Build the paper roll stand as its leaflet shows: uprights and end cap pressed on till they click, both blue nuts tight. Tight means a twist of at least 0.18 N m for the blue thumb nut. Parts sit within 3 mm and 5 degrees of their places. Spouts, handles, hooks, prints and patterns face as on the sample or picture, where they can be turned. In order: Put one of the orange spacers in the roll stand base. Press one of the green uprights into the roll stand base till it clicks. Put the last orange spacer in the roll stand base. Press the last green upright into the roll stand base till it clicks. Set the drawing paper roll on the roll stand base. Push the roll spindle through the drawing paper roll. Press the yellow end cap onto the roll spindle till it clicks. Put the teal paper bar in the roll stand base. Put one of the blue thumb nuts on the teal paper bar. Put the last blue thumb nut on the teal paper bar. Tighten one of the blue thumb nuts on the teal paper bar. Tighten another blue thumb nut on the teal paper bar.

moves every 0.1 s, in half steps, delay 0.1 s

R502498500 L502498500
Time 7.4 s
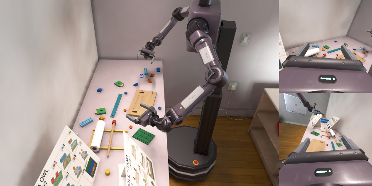C537 R509726656478507403407468519110e583659730 L491723503426509566566493575110e596658490

R502486500
R504468501
R503448503 L503498503
R503432503
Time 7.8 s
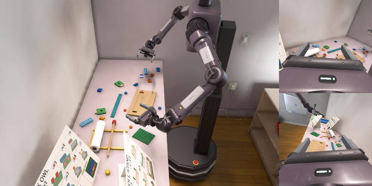C537 R509721656478507403407468519110e583656731 L491724503426509566566493575110e596658490

R503434503
R504450501
R502470500
hold
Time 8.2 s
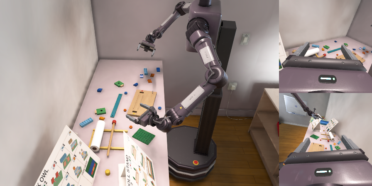C537 R509708656478508403407468519110e588648735 L491723503426509566566493575110e596658490

R501496502
hold
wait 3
R506498501
hold
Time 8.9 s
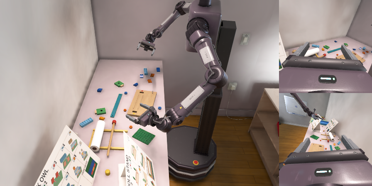C537 R509708656478508403407468519110e588648735 L491723503426509566566493575110e596658490

hold
hold
B500499503
B500496511
B500492523
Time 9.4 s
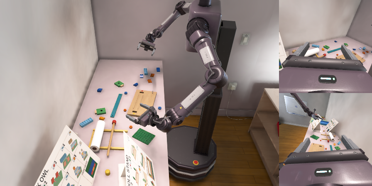C537 R509708656478508403407468518110e588648736 L491724503425509566566493575110e596658490

B500489534
B500485543
B501482552
R503500503 B501479560
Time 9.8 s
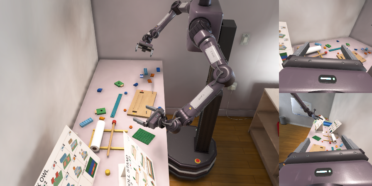C537 R506708650488508401406468509110e577648737 L503724496419509559558493581110e609658493

B501478567
B501476572
B502475576
B502474577
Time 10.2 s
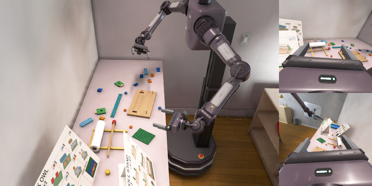C537 R501708638508507401406468490110e553648737 L529723487409509541541493591110e633658505

B502474578
B501474576
B501475573
B501477568
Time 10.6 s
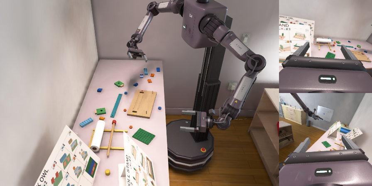C537 R499708622531507405411468468110e525648731 L561724482402509519518493598110e658658524

B501479562
B501482555
B501485546
B501488536
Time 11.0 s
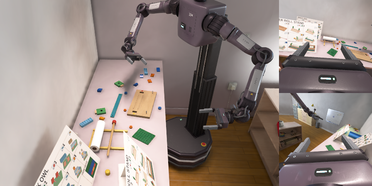C537 R499708610549507413418468452110e505648721 L588723484400509499499493600110e675658544

B500491526
B500495515
hold
hold
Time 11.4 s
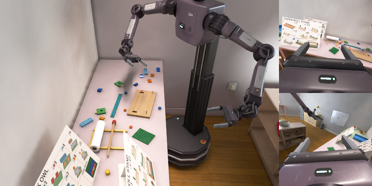C537 R500708604556507417423468445110e496648716 L599723486401509491490493599110e681658553

hold
hold
hold
hold
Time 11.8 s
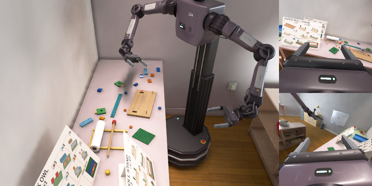C537 R500708604556508417423468445110e496648716 L599724486401509491490493599110e681658553

R500500504
R502506503e499508498 L502506503e499508498
R501516502e499518498 L501516502e499518498
R501526502e499528498 L501524502e499528498
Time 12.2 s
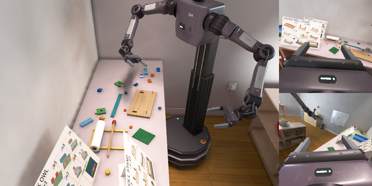C537 R500709604556508417423468445110e496649716 L599725486401509491490493599110e681659553

R501534502e499538498 L499532503e499536498
R501542502e499544498 L499542503e497544499
R499550503e500548496 L499550503e495550499
R500548504e500546496 L502548503e496546498
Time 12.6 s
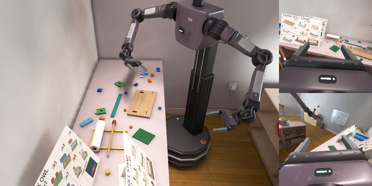C537 R500718604556508417423468445110e496656715 L599733486401509491490493599110e681667553

R502544503e499544498 L502542503e499544498
R502540503e499544498 L501540502e499542498
R501540502e499542498 L501540502e499542498
R499540503e499542498 L501538502e499542498
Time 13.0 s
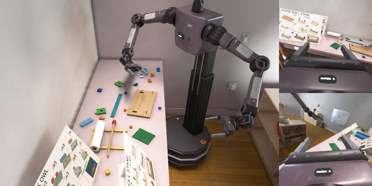C537 R500728604556507417423468445110e496666715 L599744486401509491490493599110e680677553

R499540503e499544498 L502540503e500542500
R501542502e500544500 L500542504e500544500
R502542503e500544500 L499542503e499544498
R502542503e500544500 L501540502e499544498
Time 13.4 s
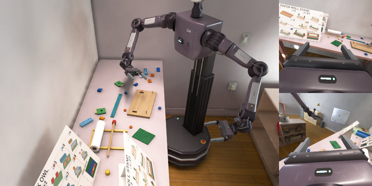C537 R500738604556508417423468445110e496676715 L599753486401509491490493599110e680686553

R499540503e499544498 L501540502e499544498
R501540502e499544498 L501540502e500544500
R501544502e499546498 L501542502e499544498
R501544502e501546497 L502544503e499546498
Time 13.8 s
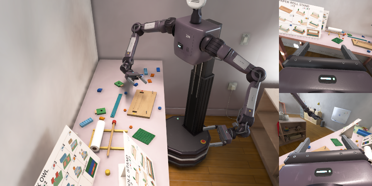C537 R500747604556507417423468445110e496685715 L599763486401509491490493599110e680696553

R501542502e499544498 L502542503e497544499
R502538503e500540500 L501536502e500540500
R500538504e500540500 L499536503e500540500
R499540503e500542500 L499538503e499540498
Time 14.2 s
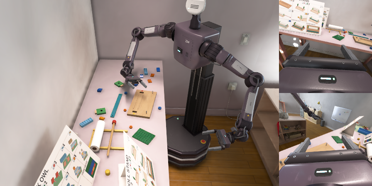C537 R500757604556507417423468445110e496695715 L599772486401509491490493599110e680705553

R501538502e499542498 L501538502e499540498
R501532502e500538500 L501532502e503536501
R501524502e500532504 L501522502e505530501
R501512502 L501512502
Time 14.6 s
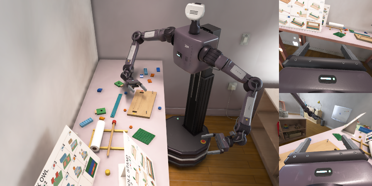C537 R500765604556507417423468445110e496704715 L599780486401509491490493599110e680714553

R500504504
hold
hold
hold
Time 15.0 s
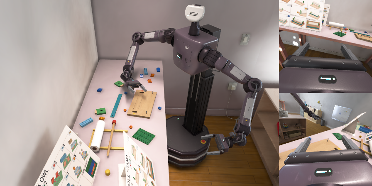C537 R500766604556507417423468445110e496706716 L599781486401509491490493599110e681716553

hold
R492502498503506498475 L482498513501498497460
R483504494510512497500 L459498521500496493460
R472506491515520494500 L437500531501494490460
R462508487518526492500 L421500539502494487500
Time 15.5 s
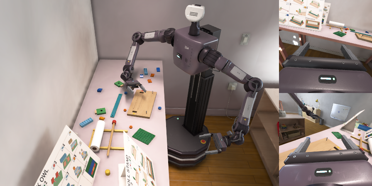C537 R498766603551511415419472448098e497705717 L593781489401513489488492599107e682714553

R459510485522528490500 L412500544503492485460
R458510483523528491500 L409498546503492485464
R458510483523528491500 L409498546503492485500
R459510485523528491500 L408500544503492485500e486516487
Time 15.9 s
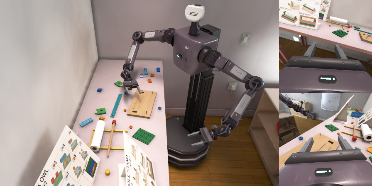C537 R490768599535521409409484461085e497704718 L576781497404522484482492598057e682712552

R458510487522528490500 L409500546503492485500
R458510487522530490500 L410498545503492485500
R458510487523530491500 L410498545503492485500
R460510486523528491500 L409500543503492485500
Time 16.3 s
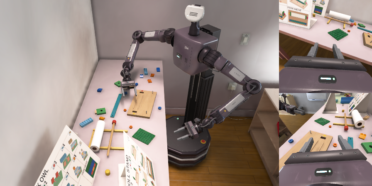C537 R479771596515536408401498483085e497703718 L553782507409535479475492596050e675719547

R460510486523528491500 L409500543503490485500
R458510487523530491500 L411500542503490485500
R458510487520530491500 L410500545503492485500
R459510489518532492500 L410500545503492485500e422576508
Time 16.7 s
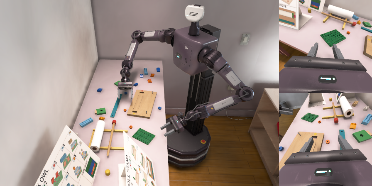C537 R471773593500550413400505503085e495702716 L535782516414544474468494594050e666728545

R458508487517534493500 L410498545503492485500e411576514
R458506487513534495500 L410498545503492485500e402568517
R459508489511534496500 L412498544503492485500
R457508490510536497500 L410498545504492486500
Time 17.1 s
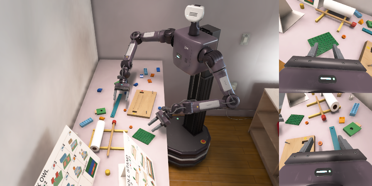C537 R461776590483560422404509528085e493702710 L514782525422554470461496592050e648744548

R459506489507538500500 L410498545504492486500
R461506488505538501500e489504460 L412500544503492485500
R459506489506538499500e489506453 L417506541503492485500
R459504489506538499500 L427516533503494489500
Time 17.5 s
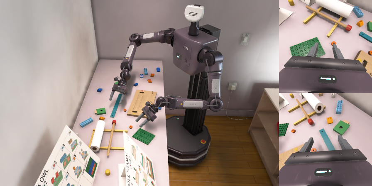C537 R451778587463565433416508554085e491704703 L494782535431564467456499590050e623752551

R460506491504536500500 L452534516501496495500
R462506490505536501500 L476550502e466502513
R462504490507538500500 L494546497
R464504490506538499500 L501532497
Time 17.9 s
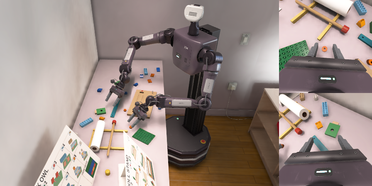C537 R442779585447568449435506575085e489706693 L482790539436568465453500588050e608752554

R463504491506538499500 L503516498500500500500
R463506491505536501500 L502506499
R463510491505536501500
R465520492504532500500
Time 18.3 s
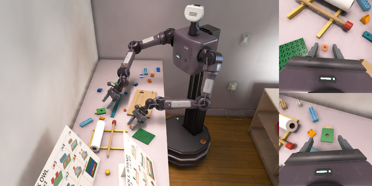C537 R432781582434570471462502592085e491711675 L482794539435568465453500588050e608752554

R474538494503520498500
R482554497502508499500
R490548499
R498534501
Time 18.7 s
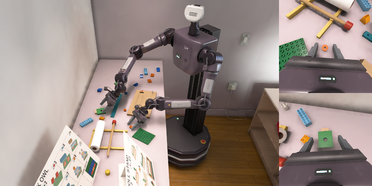C537 R426791581432571482474500597085e494715665 L482794539435568465453500588050e608752554

R501516502
hold
hold
hold
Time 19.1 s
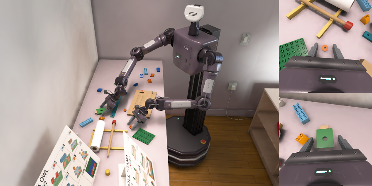C537 R426794581432571481474500596085e495716665 L482794539435568465453500588050e608752554

hold
hold
hold
R502496499 L503498501
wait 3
R505494501501502502500 L504494502
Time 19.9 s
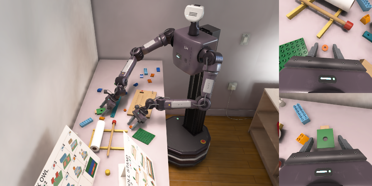C537 R426794580432571481474500596085e495716665 L482794539435568465453500588050e608752554

R507492500501502502460 L505492501500500500460
R506494499500500500460 L504496500500500500460
R503498501500500500460 L503498501500500500460
R504498502500500500460
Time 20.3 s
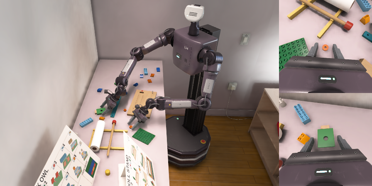C537 R427793580432571482474500597073e495716664 L482794539436568465453500588047e609752554

R504498502500500500460 L501498502500500500460
R501498502500500500490
R503498501500500500490
R503498501498500501490
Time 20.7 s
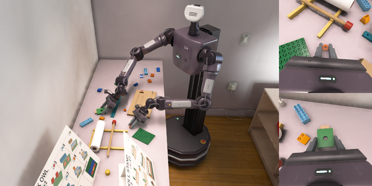C537 R427793580432571482475500597056e495716664 L482794539436568465453500588020e609752554

R501496502 L503494501
R498484504500500500500 L501478502
R497470502 L500460504
R498454501 L511442515500506500500
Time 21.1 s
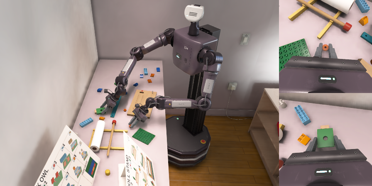C537 R426791580431571482475500597056e494716665 L482791539436568465453500588020e609752554

R501446502 L527434531500514500500e525508507
R502452503 L547454554500526500500e547514514
R503468501 L563482572500534500500e566514518
R503482501 L570496577500536500500e572510516
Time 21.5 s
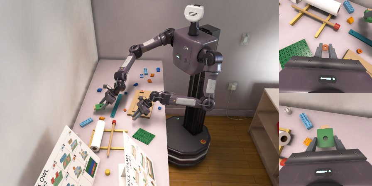C537 R426782581432571482475500597056e492712668 L489780548431568475466500594020e615753555

R501490502 L570498577500536500500e568506514
L566500575500536500500e562500511
L562500571500532500500e552496507
L547500554502524499500
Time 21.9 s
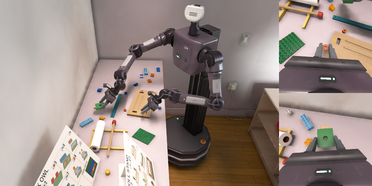C537 R426780581432571482475500597056e492712668 L506779566427568495494501600020e634754558

R503498501 L530500536502516499500
L515500519500510500500
L508500509
hold
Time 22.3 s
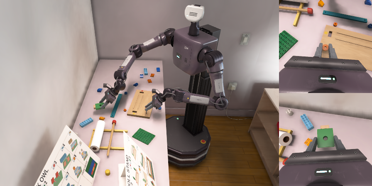C537 R426780580432571482475500597056e492712668 L510779571427568502503500600020e637753557

hold
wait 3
L503506501
L503514501502500499500
L503518501
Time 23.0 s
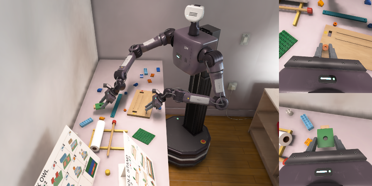C537 R426780580432571482475500597056e492712668 L510780571427568502502500600020e638753557

L502520499
L503524501
L503524501
L501520502e501502506
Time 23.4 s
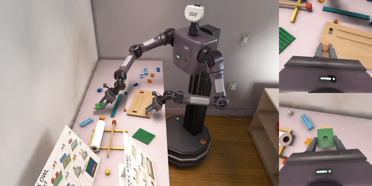C537 R426780580432571482475500597056e492712668 L510786571427569502503499600020e639752557

L501518502e500504507
hold
hold
hold
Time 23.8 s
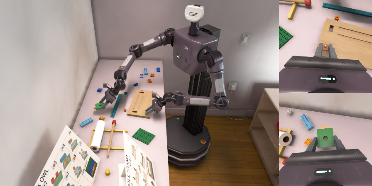C537 R426780580432571482475500597056e492712668 L510789571427568502502499600020e639753558

L503500501500500500520
hold
hold
L501498502
hold
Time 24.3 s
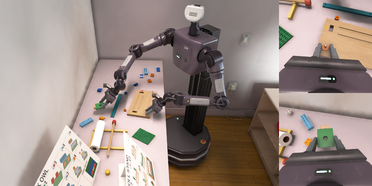C537 R426780580432571482475500597056e492712668 L510789571427568502502499600035e639753558

hold
L500490500
L501478502
L503464501
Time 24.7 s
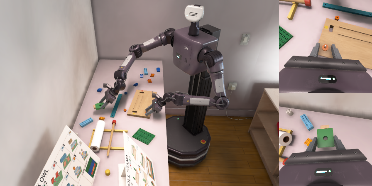C537 R426780580432571482475500597056e492712668 L510788571427569502503499600040e639753558

L503452501
L501452502
L500464500e485506506
L500478500
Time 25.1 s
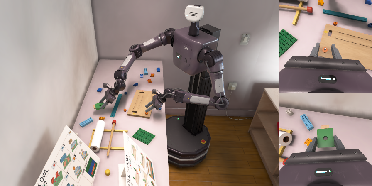C537 R426780580432571482475500597056e492712668 L510778571427568502503500600040e637753557

L502490503
hold
L503498501
hold
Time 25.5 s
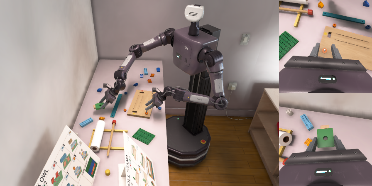C537 R426780580432571482475500597056e492712668 L510776571427568502503499600040e637753558

hold
Re497486490
Re494472482
Re494462478
Re495460475
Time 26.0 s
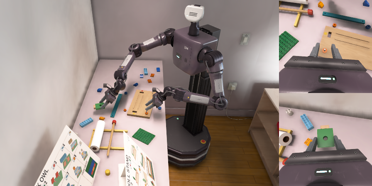C537 R426780580431571482475500597056e491709667 L510776571427568502503499600040e637753558

Re497460471
R503498501e500462472
Re502462471
R503498501500498500500e503464473
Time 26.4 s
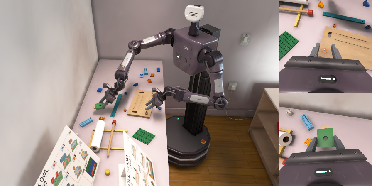C537 R426780580431571482475500597056e490699662 L510776570427568502502499600040e637753558

Re507464468
Re509466467
Re511468466
Re511472466
